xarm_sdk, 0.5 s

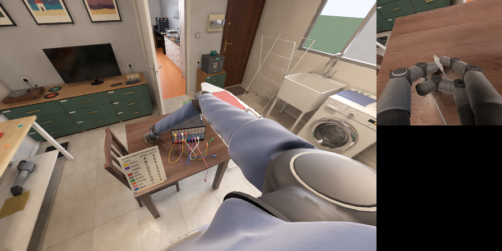R 1033 -201 795, 71 -5 -70, -26 -95 -20, 0, tips 0 -15 168, 15 10 176, -15 -25 119. Base. Camera 130 -50 1738, 61 -39 -69, -54 -84 0
arm.set_servo_cartesian([1032.7, -201.3, 794.6, -164.0, -43.3, -26.4])
arm.set_gripper_position(0)
arm.move_thumb(0.0, -14.8, 167.7)
arm.move_index(15.2, 9.6, 175.9)
arm.move_middle(-15.2, -25.3, 119.3)
base.move(0.0, 0.0, 0.0)

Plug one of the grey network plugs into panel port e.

arm.set_servo_cartesian([969.1, -213.6, 842.3, -162.0, -40.9, -27.3])
arm.move_thumb(0.0, -8.2, 164.1)
arm.move_index(15.2, -3.2, 170.1)
arm.move_middle(-15.2, -25.4, 119.7)
